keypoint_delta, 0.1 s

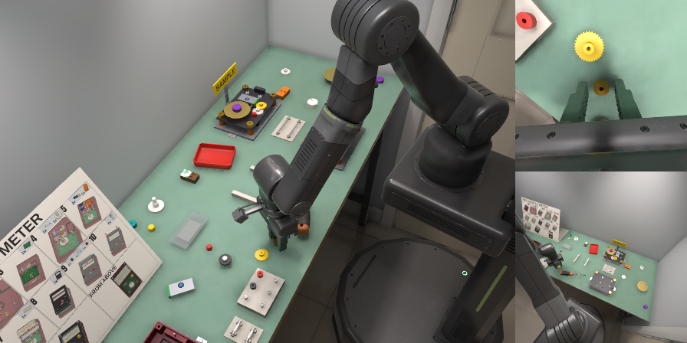R 3 927 636, 0 100 0, -47 0 88, 33. Base. Camera 947, -4 73 68, 100 5 0

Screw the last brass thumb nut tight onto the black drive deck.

R501503501499501499499501499 B500500500
